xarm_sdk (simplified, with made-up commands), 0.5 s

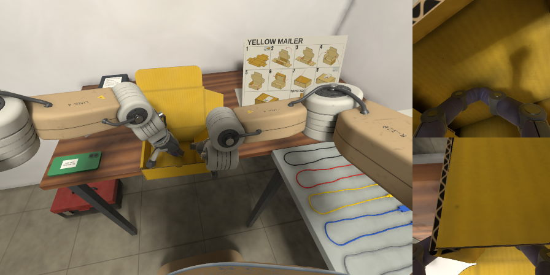R 482 -91 907, 71 0 -71, 6 100 7, 40, tips 0 -28 146, 0 29 146. L 484 24 878, 26 -18 -95, 53 85 -2, 0, tips 0 4 144, 0 -5 145. Base. Camera 93 -15 1413, 63 -12 -76, -19 -98 0
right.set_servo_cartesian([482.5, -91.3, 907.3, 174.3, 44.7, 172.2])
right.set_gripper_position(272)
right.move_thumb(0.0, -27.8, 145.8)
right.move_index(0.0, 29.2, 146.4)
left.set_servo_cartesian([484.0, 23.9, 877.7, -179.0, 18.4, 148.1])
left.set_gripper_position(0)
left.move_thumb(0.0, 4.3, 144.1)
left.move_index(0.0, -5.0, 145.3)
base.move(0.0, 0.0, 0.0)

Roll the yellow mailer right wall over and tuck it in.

right.set_servo_cartesian([483.8, -98.9, 885.2, 182.6, 44.8, 179.2])
right.set_gripper_position(65)
right.move_thumb(0.0, -19.0, 143.8)
right.move_index(0.0, 13.8, 143.0)
left.set_servo_cartesian([480.5, 25.7, 865.4, -178.9, 17.6, 148.1])
left.move_thumb(0.0, -24.8, 124.4)
left.move_index(0.0, 36.8, 111.5)
base.move(-0.2, 0.0, 0.0)
